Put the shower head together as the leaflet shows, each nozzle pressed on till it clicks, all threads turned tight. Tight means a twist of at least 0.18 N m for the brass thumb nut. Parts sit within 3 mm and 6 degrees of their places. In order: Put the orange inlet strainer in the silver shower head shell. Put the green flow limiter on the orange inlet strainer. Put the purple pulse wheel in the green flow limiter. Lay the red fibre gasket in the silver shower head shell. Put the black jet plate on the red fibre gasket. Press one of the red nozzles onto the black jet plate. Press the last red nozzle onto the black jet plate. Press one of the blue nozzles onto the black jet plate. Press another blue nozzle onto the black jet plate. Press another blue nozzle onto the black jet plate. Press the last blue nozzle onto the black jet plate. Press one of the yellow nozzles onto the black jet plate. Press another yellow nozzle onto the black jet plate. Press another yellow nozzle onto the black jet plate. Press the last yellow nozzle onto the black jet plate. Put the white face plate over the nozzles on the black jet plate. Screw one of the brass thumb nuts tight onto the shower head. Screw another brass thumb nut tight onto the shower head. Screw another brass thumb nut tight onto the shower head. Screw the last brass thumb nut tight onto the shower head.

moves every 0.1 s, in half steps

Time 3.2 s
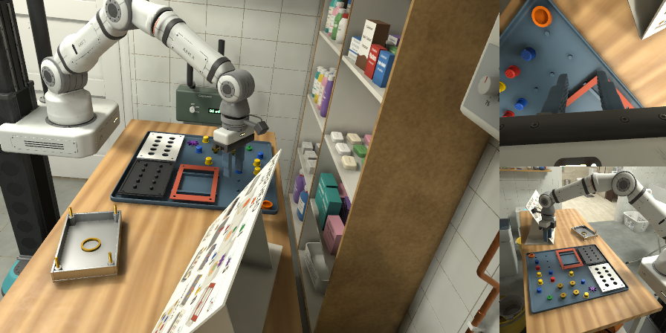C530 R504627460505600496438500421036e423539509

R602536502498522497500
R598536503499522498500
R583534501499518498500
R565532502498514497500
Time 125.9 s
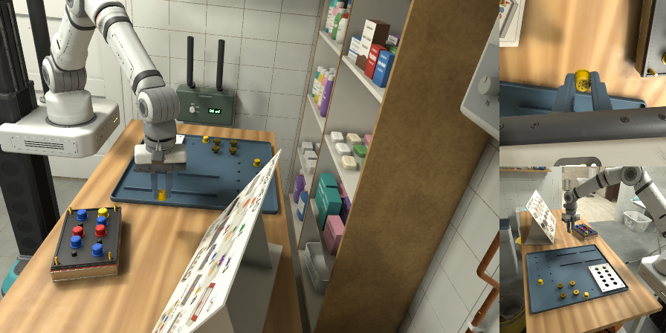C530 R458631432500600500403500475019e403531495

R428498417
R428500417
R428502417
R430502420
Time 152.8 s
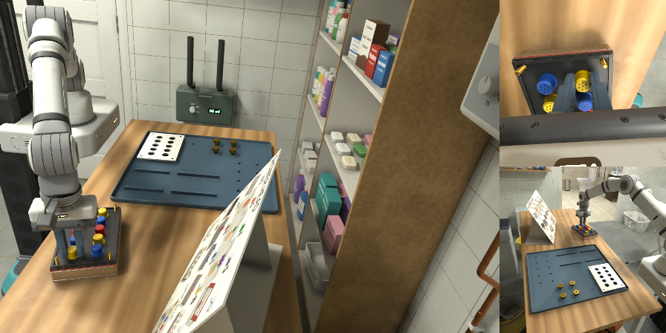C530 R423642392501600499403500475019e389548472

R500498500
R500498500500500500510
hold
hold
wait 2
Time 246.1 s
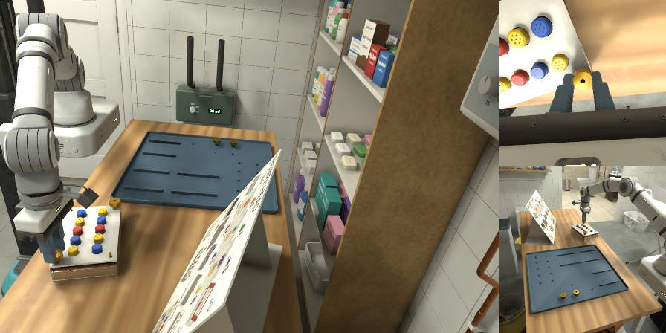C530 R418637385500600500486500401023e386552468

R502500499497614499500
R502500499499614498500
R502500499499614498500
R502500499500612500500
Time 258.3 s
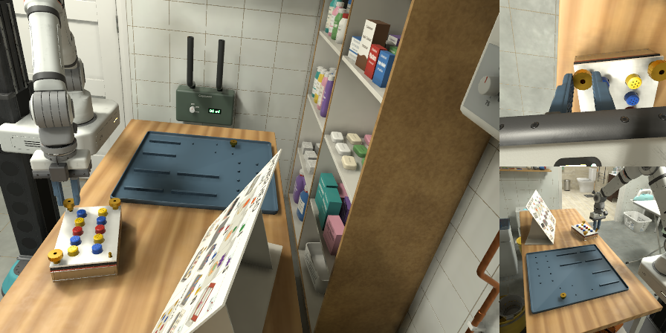C530 R408636426500600500597500523023e379521494

hold
hold
R500502500500516500500
R500502500500538500500
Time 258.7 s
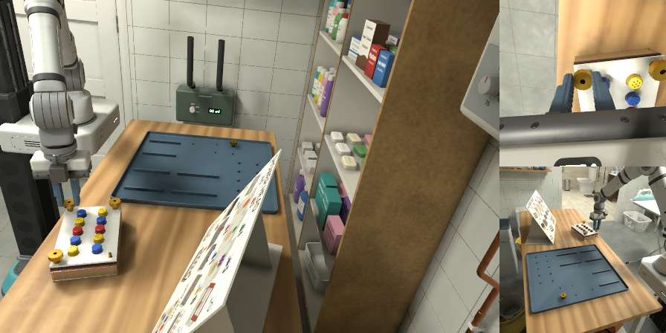C530 R408636426500600500598500519023e379521494

R500502500500570500500
R500502500500598500500
R500502500500612500500
R500502500500614500500
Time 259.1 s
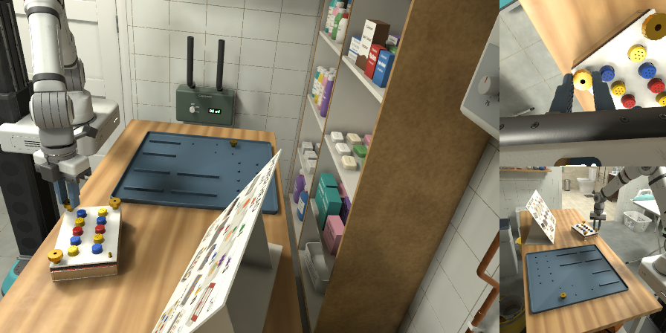C530 R408636426500600500590500457023e379521494

R500502500500616500500
R500502500500616500500
R500502500500616500500
R498502501500616500500
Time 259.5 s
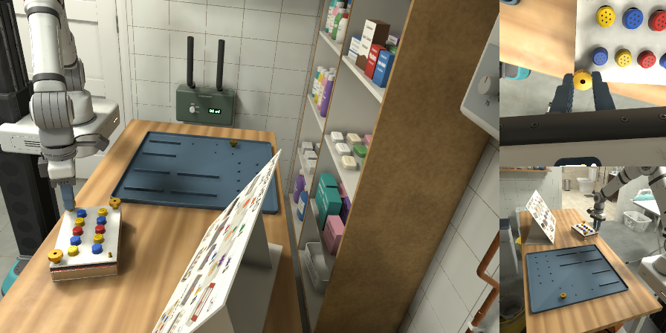C530 R408636426500600500529500404023e379521494

R498502501500614500500
R499502503500614500500
R499502503500616500500
R499502503500616500500
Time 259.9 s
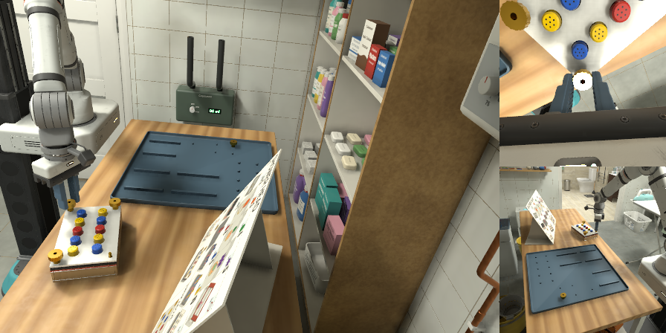C530 R408636426500600500449500414023e379521494

R499502503500614500500
R499502503500614500500
R499502503502616499500
R499502503502616499500
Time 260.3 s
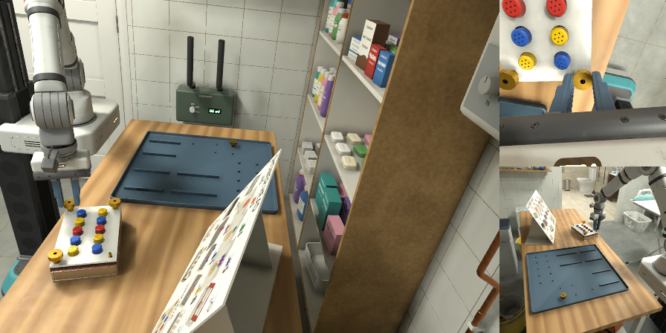C530 R408636425500600499402500479023e379521494

R499502503502616499500
R499502503502614499500
R501502502500614500500
R501502502500616500500
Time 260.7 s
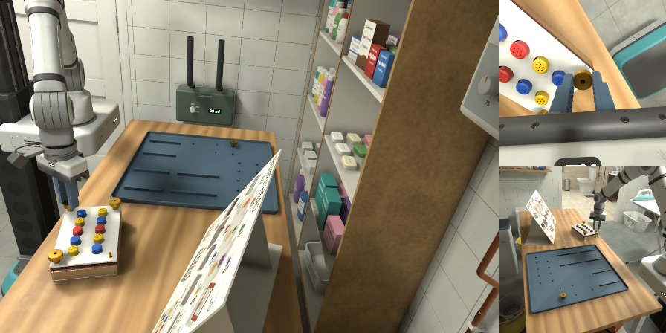C530 R408637425500600500418500558023e379521494

R501502502500616500500
R501502502500614500500
R501502502500614500500
R501502502499616498500
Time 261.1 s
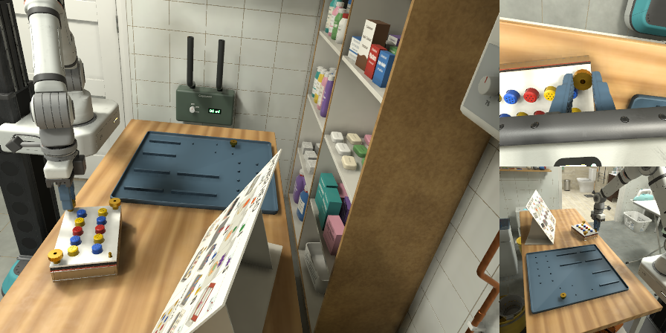C530 R408637426499600500487500599023e379521494

R501502502499616498500
R501502502500614500500
R501502502500614500500
R501502502500608500500
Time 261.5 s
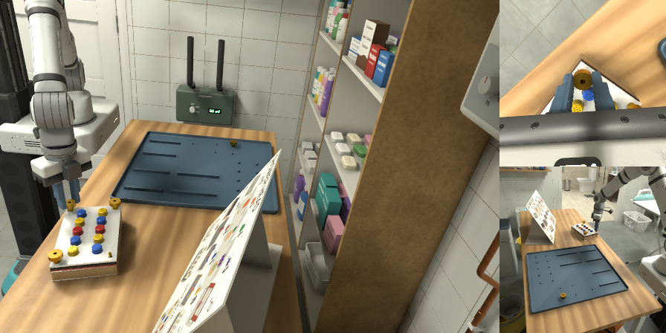C530 R408637426500600500565500576023e379521494

R501502502500570500500
hold
hold
hold
R501502502500500500510
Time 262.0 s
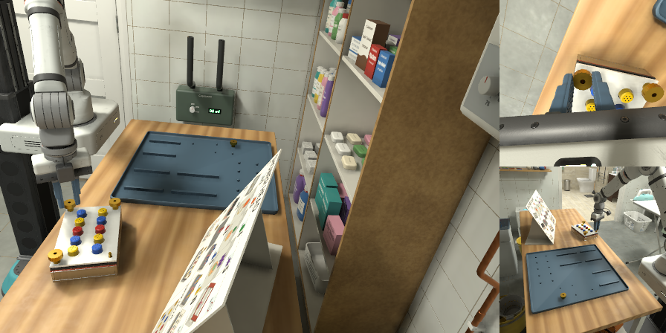C530 R408637426500600500585500553023e379521494

R501502502500500500508
hold
R500500500
R499498498500490500500
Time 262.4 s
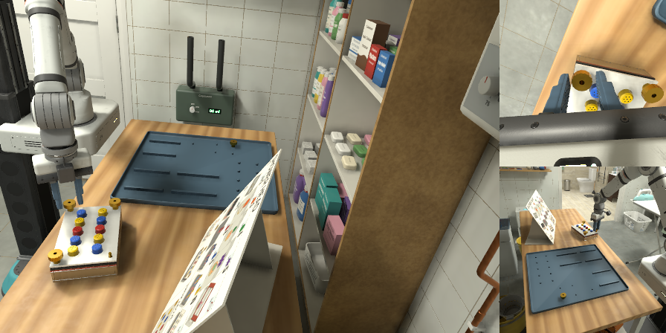C530 R408637426500600500585500553033e379521494

R499498498500476500500
R500500500500448500500
R500500500500416500500
R500500500500396500500
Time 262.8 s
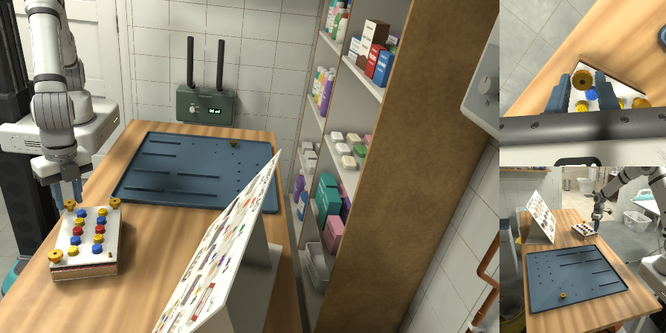C530 R408637426500600500560500580031e379521494

R500500500500388500500
R500500500502386499500
R500498500502386499500
R500500500500388500500
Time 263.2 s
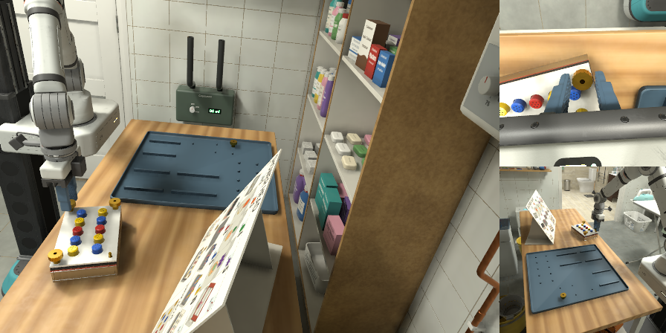C530 R408637426500600500483500598031e379521493

R500500500500388500500
R500500500500388500500
R500500500500386500500
R500500500500386500500
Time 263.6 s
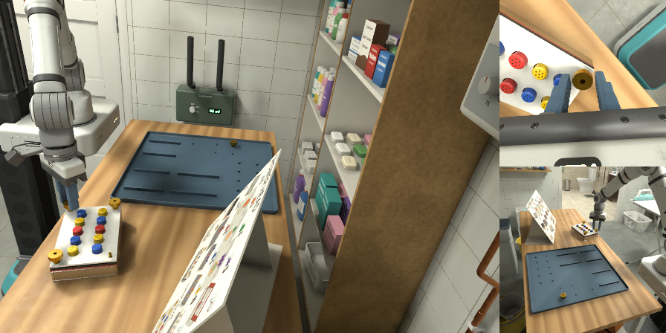C530 R408637426500600500416500555031e379521494

R500498500500386500500
R500500500500388500500
R500500500500388500500
R500500500500388500500
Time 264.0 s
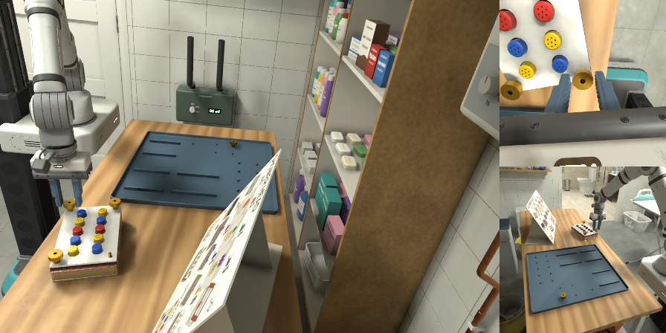C530 R408637426500600500403500476031e379521493

R500500500500386500500
R498500501500386500500
R500500500500386500500
R500498500500388500500
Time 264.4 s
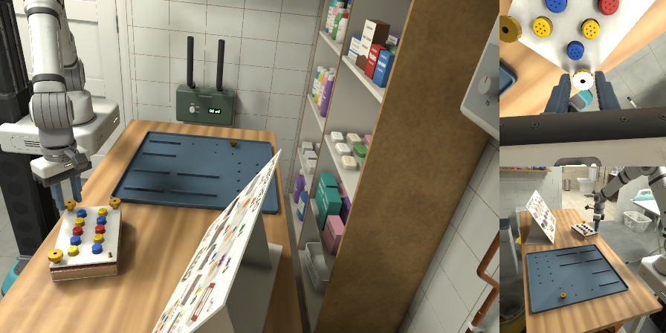C530 R408637426500600500452500412031e379521493

R500500500500388500500
R500500500498386501500
R500500500498386501500
R500498500500388500500
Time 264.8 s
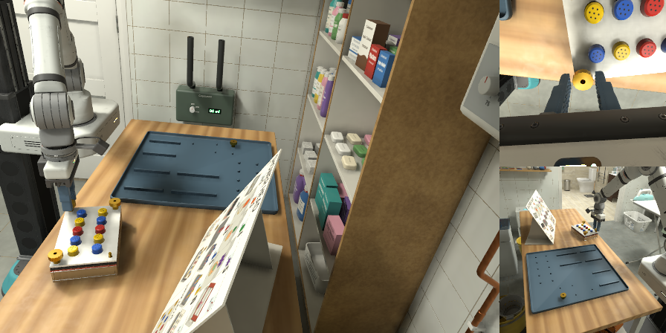C530 R408637426500600500532500405031e379521494

R500500500500388500500
R500500500500386500500
R500500500500386500500
R500500500500412500500
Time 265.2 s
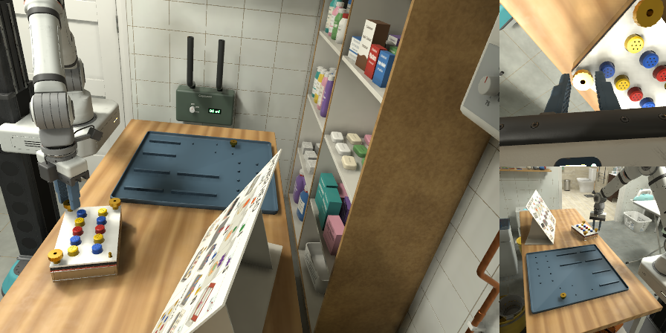C530 R408637426500600500591500459031e379521494

R500500500500456500500
hold
hold
R500500500500500500487
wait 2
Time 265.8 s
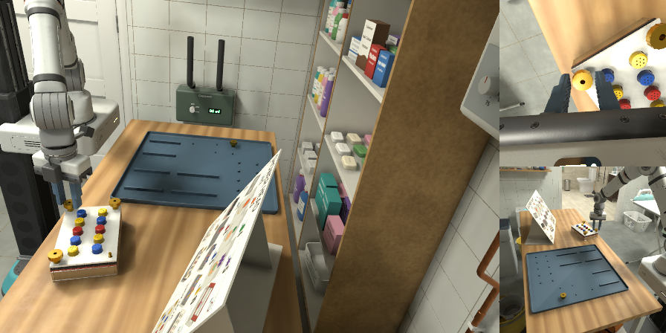C530 R408637426500600500597500478031e379521493

hold
hold
hold
hold
hold
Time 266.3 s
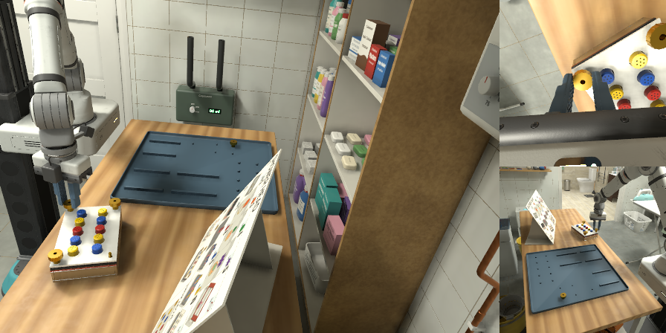C530 R408637426500600500597500478023e379521493

R500498500500504500500
R500498500500516500500
R500498500500536500500
R500498500500568500500
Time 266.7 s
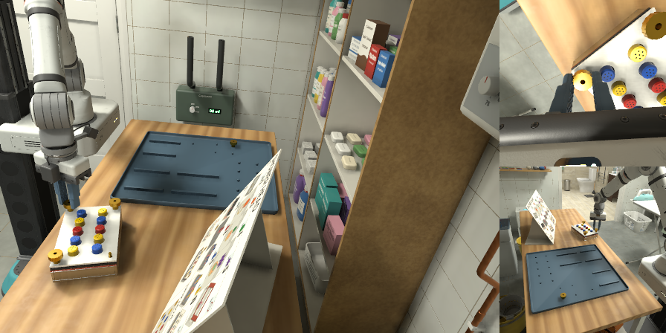C530 R408637426500600500592500460023e379521494

R500498500500596500500
R500498500500610500500
R500496500500614500500
R498496501500614500500
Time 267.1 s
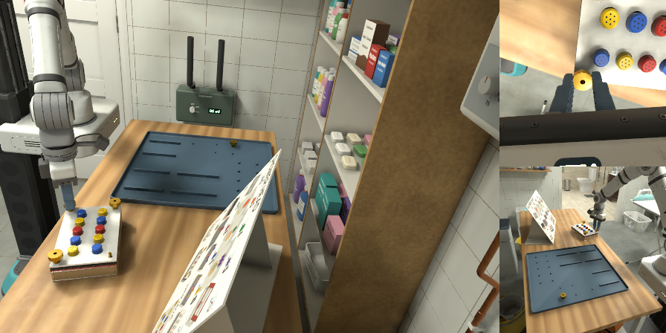C530 R408637426500600500535500406023e379521494

R498496501500612500500
R498496501500612500500
R498496501500614500500
R498496501500614500500
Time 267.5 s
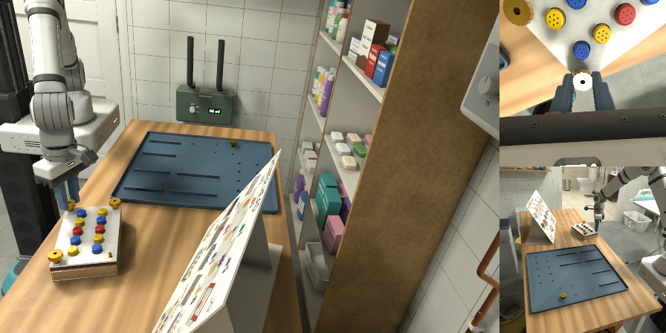C530 R408637426500600500456500410023e379521494

R498496501500614500500
R498496501500612500500
R498496501500612500500
R498496501500614500500
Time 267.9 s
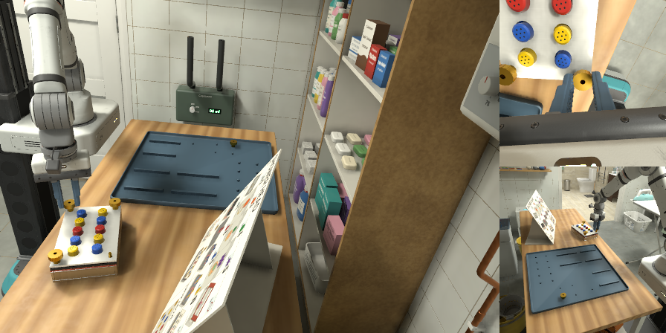C530 R408637425500600500404500471023e379521493

R498496501500614500500
R499496503500614500500
R499496503500614500500
R501496502500612500500
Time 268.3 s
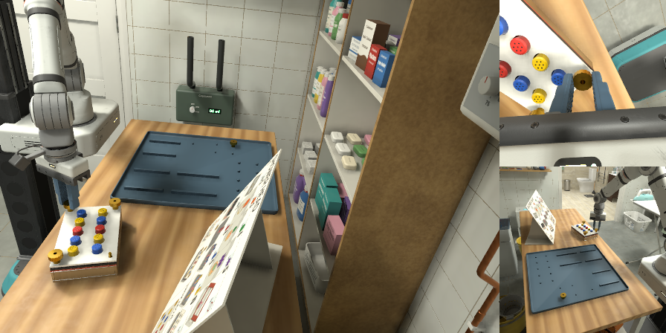C530 R408637425500600500414500551023e379521493

R501496502500612500500
R501496502500614500500
R501496502500614500500
R501496502500612500500
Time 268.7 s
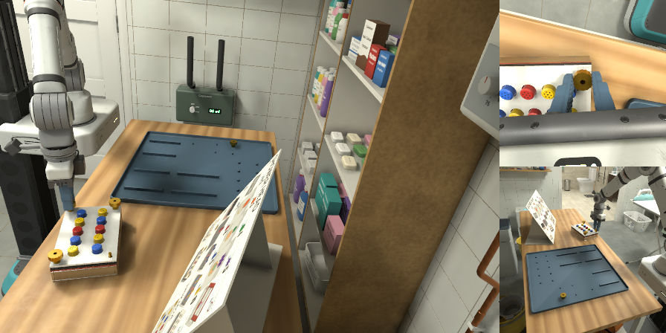C530 R408637426500600500479500598023e379521493

R501496502500612500500
R500496500500614500500
R500496500500614500500
R500496500500614500500
